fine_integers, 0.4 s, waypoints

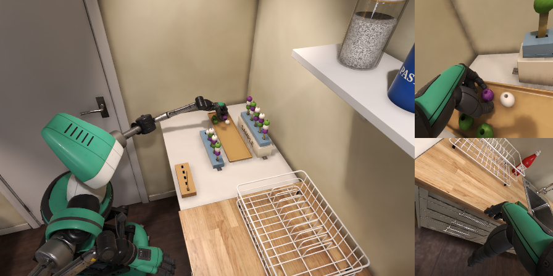R 401 -356 93, 0 0 -100, 100 0 0, 96, tips 15 -12 123, 21 106 124, 4 106 125, -13 107 122, -28 104 102. L 764 555 -2, 40 -5 -92, -62 -75 -23, 19, tips 15 -22 125, 15 -68 126, 7 -43 74, -10 -40 66, -21 -39 59. Base. Camera 541 -723 988, 7 74 -67, 100 -9 0
40071,-35569,9273,-22236,-22188,12,9600,1493,-1203,12307,2112,10564,12424,394,10632,12533,-1255,10668,12163,-2816,10435,10223,76433,55470,-234,-27842,10700,-6024,1867,1501,-2185,12456,1541,-6759,12600,665,-4346,7403,-954,-4028,6564,-2106,-3928,5926,0,0,0

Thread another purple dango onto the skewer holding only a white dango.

40048,-35558,9272,-22237,-22188,11,9600,1492,-1200,12307,2112,10562,12425,393,10631,12533,-1256,10666,12164,-2816,10434,10224,76410,55489,-549,-27841,10697,-6021,22,1512,-2792,12454,1623,-5898,12439,664,-4355,7336,-957,-4019,6558,-2085,-3925,5928,-16,2,-1
